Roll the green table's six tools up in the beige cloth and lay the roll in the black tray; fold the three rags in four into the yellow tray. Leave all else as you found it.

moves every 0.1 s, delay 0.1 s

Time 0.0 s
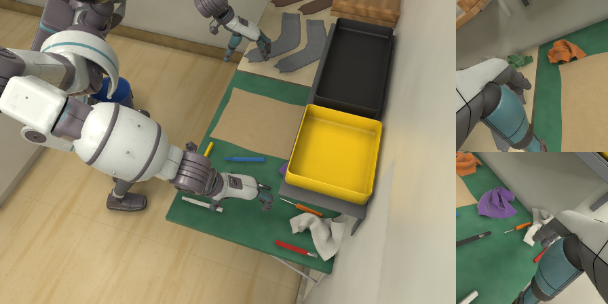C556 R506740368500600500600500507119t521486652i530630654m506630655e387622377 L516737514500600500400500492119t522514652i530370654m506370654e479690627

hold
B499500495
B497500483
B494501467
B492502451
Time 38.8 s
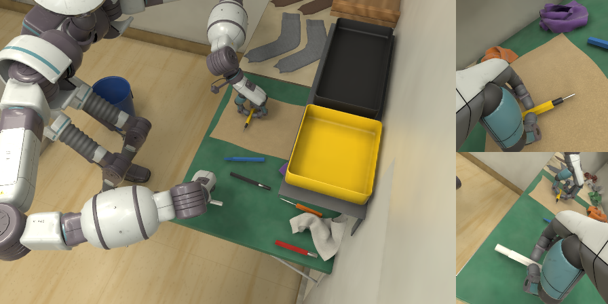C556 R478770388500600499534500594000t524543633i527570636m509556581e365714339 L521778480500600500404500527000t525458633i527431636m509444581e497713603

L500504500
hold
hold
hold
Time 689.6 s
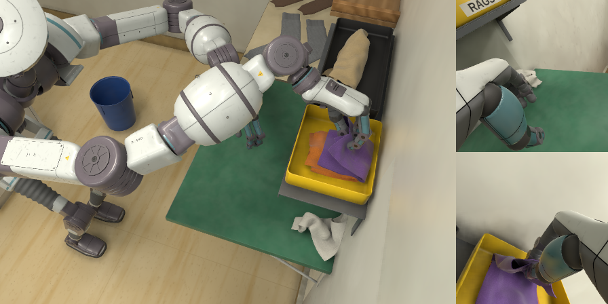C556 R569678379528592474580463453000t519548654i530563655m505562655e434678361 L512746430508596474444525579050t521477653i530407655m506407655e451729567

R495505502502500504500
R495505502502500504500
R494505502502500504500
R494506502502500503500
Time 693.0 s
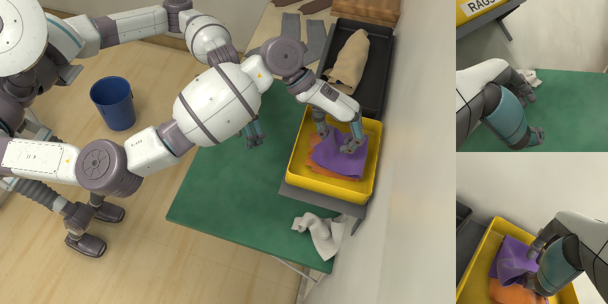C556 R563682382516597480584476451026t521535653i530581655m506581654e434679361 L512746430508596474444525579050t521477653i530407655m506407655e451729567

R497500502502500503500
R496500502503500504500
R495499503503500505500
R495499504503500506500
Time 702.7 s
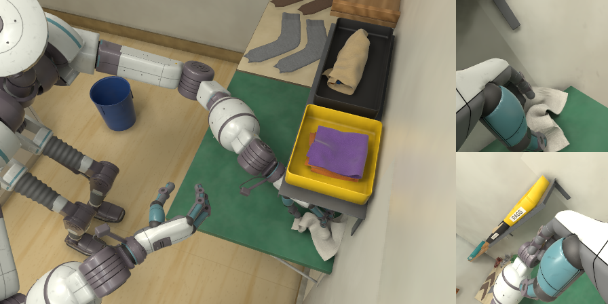C556 R472704361517517597599500483049t521523653i530593655m505593654e349771300 L560765369538590479422543545069t521486653i530398655m506397655e469747496

hold
L500501500t500495500i500505500m500505500
L500501500t500496500i500505500m500505500
Lt500496500i500505500m500505500
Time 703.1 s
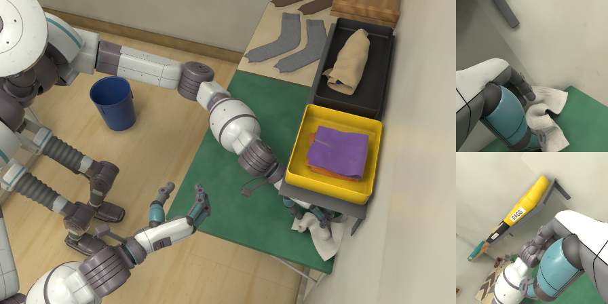C556 R472704361517517597599500483049t521523653i530593655m505593654e349771300 L560766369538590479422543545057t521481653i530404655m506403655e469748496

L500501500t500496500i500505500m500505500
L500502500t500496500i500505500m500505500
Lt500496500i500505500m500505500
L499501501t500496500i500505500m500505500
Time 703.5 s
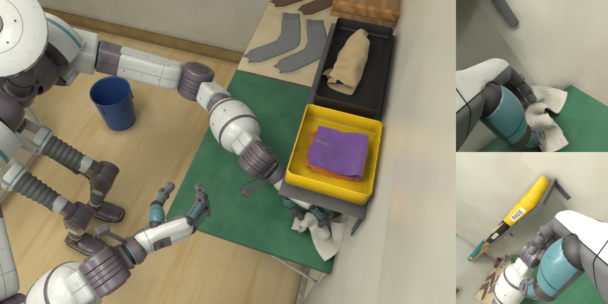C556 R472704361517517597599500483049t521523653i530593655m505593654e349771300 L560766369538590479422543545046t522476653i530410655m506410655e469748496

L499501501t500496500i500505500m500505500
L499502501t500496500i500505500m500505500
Lt500496500i500505500m500505500
L500502500t500495500i500505500m500505500
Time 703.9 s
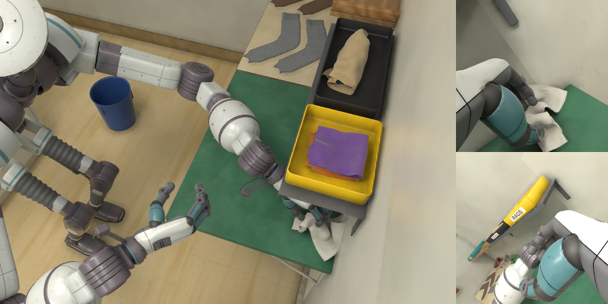C556 R472704361517517597599500483049t521523653i530593655m505593654e349771300 L559767369538590479422543545036t522472653i530416655m506416655e469748496

Lt500495500i500505500m500505500
L499502500t500495500i500505500m500506500
Lt500495500i500505500m500506500
Lt500495500i500505500m500506500
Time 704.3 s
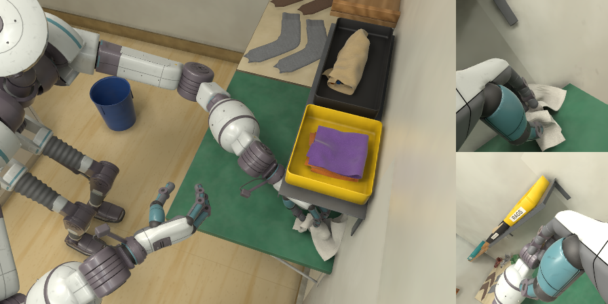C556 R472704361517517597599500483049t521523653i530593655m505593654e349771300 L559767369538590479422543545024t522467653i530422655m506423655e469749496

L500501501t500495500i500505500m500506500
L499502501t499495500i500505500m500506500
Lt499495500i500505500m500506500
L499501500t500494500i500506500m500506500
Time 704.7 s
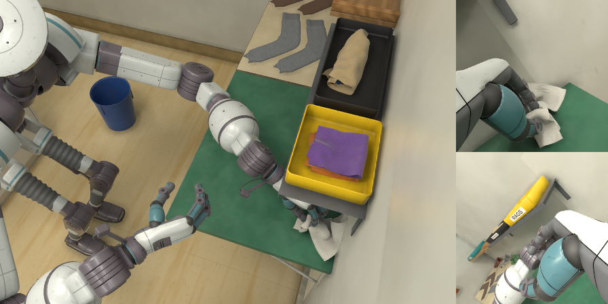C556 R472704361517517597599500483049t521523653i530593655m505593654e349771300 L559768370538590479422543545012t521461654i530428655m506429655e469749497

Lt500494500i500506500m500506500
L499502501t500493499i500506499m500507499e501498502
Lt500493499i500508499m500507499
Lt500493499i500507499
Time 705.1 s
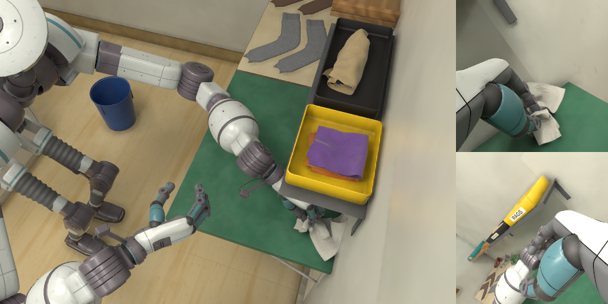C556 R472704361517517597599500483049t521523653i530593655m505593654e349771300 L559768370538590479422543545002t521457654i530433655m505436655e469749497

L499500500t500498500
L499501500t501492498i499507498m501503499
L499501501t502481494i499513495m501507497
Lt503472490i498519492m501510495
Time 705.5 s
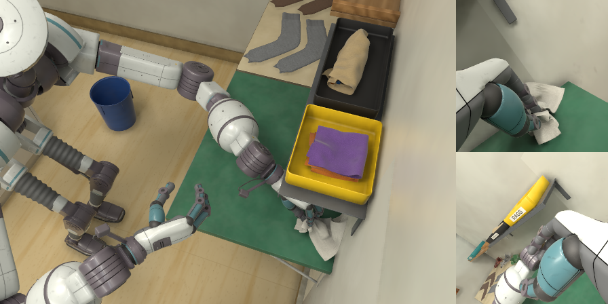C556 R472704361517517597599500483049t521523653i530593655m505593654e349771300 L558769370538590479422543545000t521456654i530434656m506438655e469749497

Lt503470488i499520491m501511494
Lt504471489
Lt504471489
Li495516493
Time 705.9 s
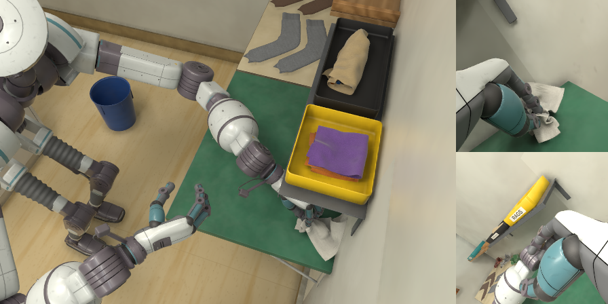C556 R472704361517517597599500483049t521523653i530593655m505593654e349771300 L558769370538590479422543545000t521456654i536439654m506437655e469749498

Li493514494
hold
L499499500
L497497501i498517492
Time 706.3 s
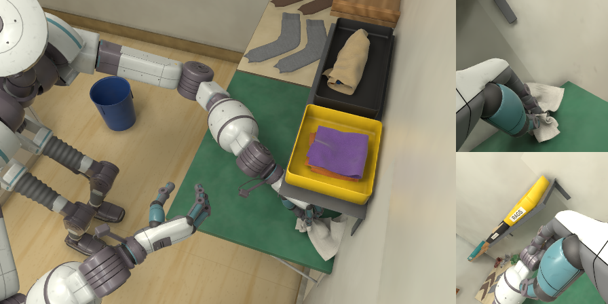C556 R472704361517517597599500483049t521523653i530593655m505593654e349771300 L558769370538590479422543545000t520455654i530437655m506438655e469749498

L495495503
L493493505
L492491506i494514493
L491490507i493513494
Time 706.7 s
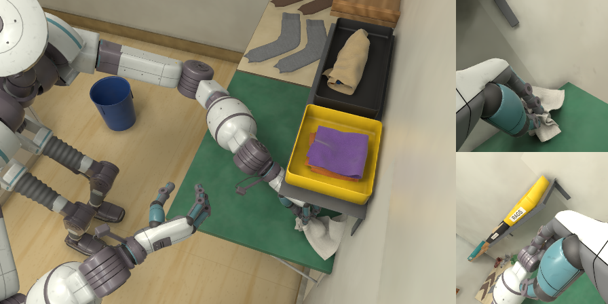C556 R472704361517517597599500483049t521523653i530593655m505593654e349771300 L556766372538590479422544545000t520456654i535439654m506437655e469749500

L489490508
L488490508i498517492
L488491510
L486491511i498517492e500497516
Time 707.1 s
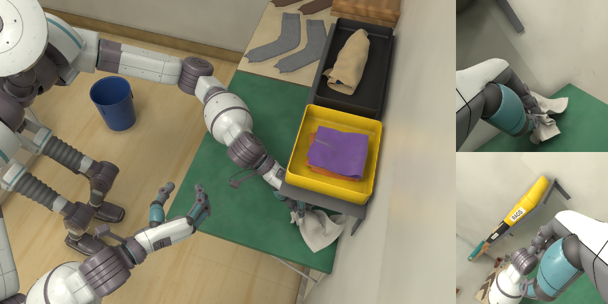C556 R472704361517517597599500483049t521523653i530593655m505593654e349771300 L551762375538590479422544545000t520455654i533438654m506438655e469749505

L483492514i496516493e499497520
L481491517500501500500
L480492520
L479492523500501501500
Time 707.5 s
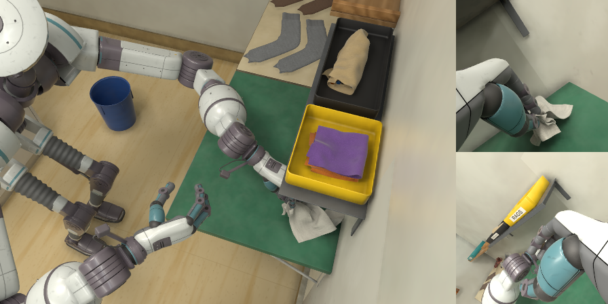C556 R472704361517517597599500483049t521523653i530593655m505593654e349771300 L543758382538590478422544545000t520455654i530437655m506438655e468748514

L478491523500502501500
L478491524e495496530
L478490525500502500500e495494529
L479489525e495494528
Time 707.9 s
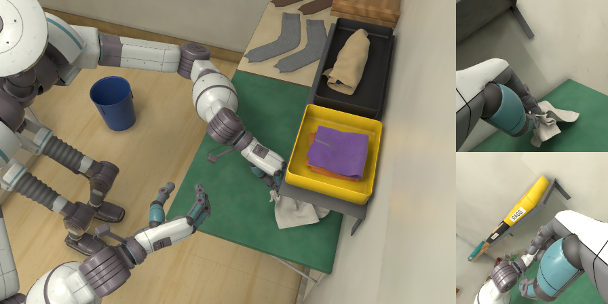C556 R472704361517517597599500483049t521523653i530593655m505593654e349771300 L534754392538590477424544547000t520455654i531437655m506438655e465748526

L482488523500502501500
L484487522
L486484521501502500500
L487483521501502500500
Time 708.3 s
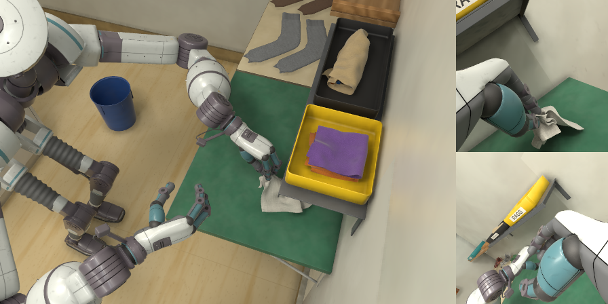C556 R472704361517517597599500483049t521523653i530593655m505593654e349771300 L527749402537590476425544549000t520455654i531437655m506438655e463745536

L488480520
L489478521500502501500e496485521
L490474521500502500500e496483522
L490473521500502500500e495484522
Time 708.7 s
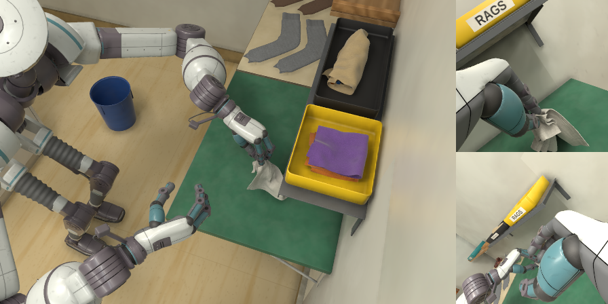C556 R472704361517517597599500483049t521523653i530593655m505593654e349771300 L522739410537590475426544551000t520455654i531437655m506438655e461740545

L490472520500502500500e495485520
L492472519500502500500e496484517
L495482512e498489510
Le499496505
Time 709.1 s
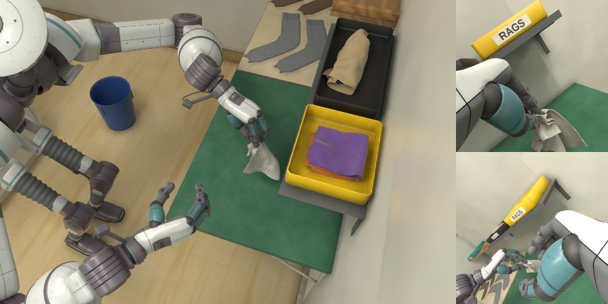C556 R472704361517517597599500483049t521523653i530593655m505593654e349771300 L519729418536590474427545552000t520455654i531437655m506438655e460734552

R501500500
hold
hold
L497487507500501500500
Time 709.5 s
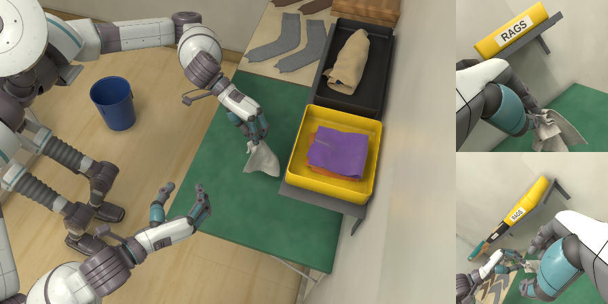C556 R472704361517517597599500483049t521523653i530593655m505593654e349771300 L519729418536590474427544552000t520455654i531437655m506438655e460734552

L494474514499502500500
L493467518499502499500
L493469517500502499500
L494468515500502500500e497481512
